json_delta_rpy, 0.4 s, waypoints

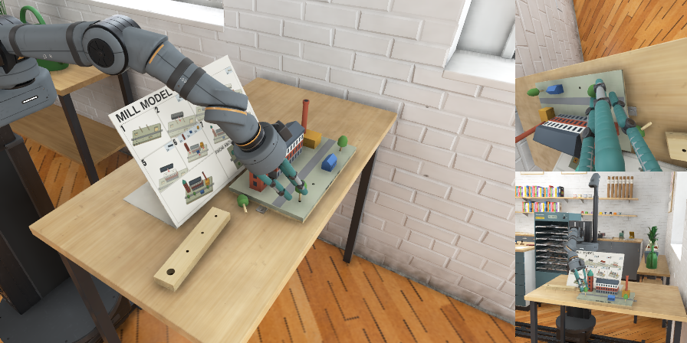R 773 339 69, 31 44 -84, 54 -81 -22, 32. Base. Camera 1066 -281 650, -43 66 -61, 84 54 0

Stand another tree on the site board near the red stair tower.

{"arm": {"position": {"x": 1.1, "y": 0.5, "z": -4.1}, "grip": 0.19}}
